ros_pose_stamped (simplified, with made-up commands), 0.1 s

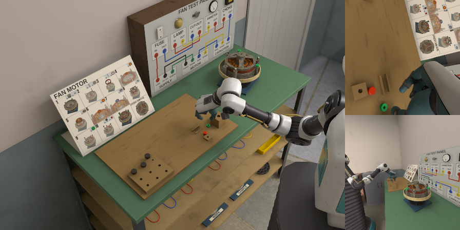R 475 -403 88, -2 -31 -95, 99 13 -6, 16, tips 15 25 124, 15 68 125, 6 43 74, -10 40 66, -22 39 60. Base. Camera 267 677 1098, 23 -70 -67, -96 -28 -4
pose: {position: {x: 0.4749, y: -0.4026, z: 0.0885}, orientation: {x: 0.647, y: 0.746, z: -0.126, w: 0.097}}
gripper: {position: 0.0156}
thumb: {thumb_x: 0.0152, thumb_y: 0.0253, thumb_z: 0.1240}
index: {index_x: 0.0151, index_y: 0.0683, index_z: 0.1252}
middle: {middle_x: 0.0063, middle_y: 0.0435, middle_z: 0.0739}
ring: {ring_x: -0.0100, ring_y: 0.0402, ring_z: 0.0658}
little: {little_x: -0.0215, little_y: 0.0391, little_z: 0.0597}
base: {forward: 0.0000, left: 0.0000, turn_left: 0.000}

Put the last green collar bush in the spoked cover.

pose: {position: {x: 0.4719, y: -0.4068, z: 0.0721}, orientation: {x: 0.700, y: 0.689, z: -0.142, w: 0.126}}
thumb: {thumb_x: 0.0151, thumb_y: 0.0254, thumb_z: 0.1240}
index: {index_x: 0.0155, index_y: 0.0684, index_z: 0.1260}
middle: {middle_x: 0.0062, middle_y: 0.0437, middle_z: 0.0732}
ring: {ring_x: -0.0100, ring_y: 0.0401, ring_z: 0.0657}
little: {little_x: -0.0208, little_y: 0.0392, little_z: 0.0593}
base: {forward: 0.0000, left: -0.0002, turn_left: 0.000}
